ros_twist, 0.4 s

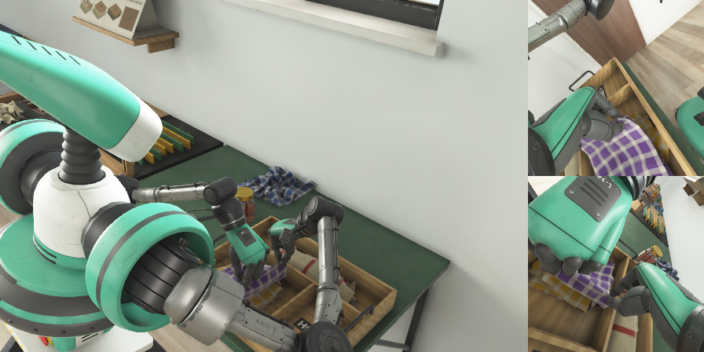R 455 -119 96, 0 -1 -100, 4 100 -1, 0, tips 16 37 125, 18 51 125, 6 45 63, -10 43 56, -22 42 51. L 332 -116 97, -1 0 -100, 1 100 0, 0, tips 16 -38 125, 18 -52 126, 6 -45 63, -10 -43 56, -22 -42 51. Base. Camera -250 -698 888, 63 58 -52, 70 -71 5

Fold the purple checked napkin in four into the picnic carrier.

right_twist: {linear: {x: -0.002, y: -0.016, z: -0.013}, angular: {x: -0.06, y: -0.02, z: 0.00}}
right_gripper: {position: 0.000}
right_thumb: {thumb_x: 0.000, thumb_y: 0.000, thumb_z: 0.000}
right_index: {index_x: 0.000, index_y: 0.000, index_z: 0.000}
right_middle: {middle_x: 0.000, middle_y: 0.000, middle_z: 0.000}
right_ring: {ring_x: 0.000, ring_y: 0.000, ring_z: 0.000}
right_little: {little_x: 0.000, little_y: 0.000, little_z: 0.000}
left_twist: {linear: {x: -0.001, y: -0.018, z: -0.013}, angular: {x: -0.06, y: -0.02, z: 0.02}}
left_gripper: {position: 0.000}
left_thumb: {thumb_x: 0.000, thumb_y: 0.000, thumb_z: 0.000}
left_index: {index_x: 0.000, index_y: 0.000, index_z: 0.000}
left_middle: {middle_x: 0.000, middle_y: 0.000, middle_z: 0.000}
left_ring: {ring_x: 0.000, ring_y: 0.000, ring_z: 0.000}
left_little: {little_x: 0.000, little_y: 0.000, little_z: 0.000}
cmd_vel: {linear: {x: 0.000, y: 0.000}, angular: {z: 0.000}}
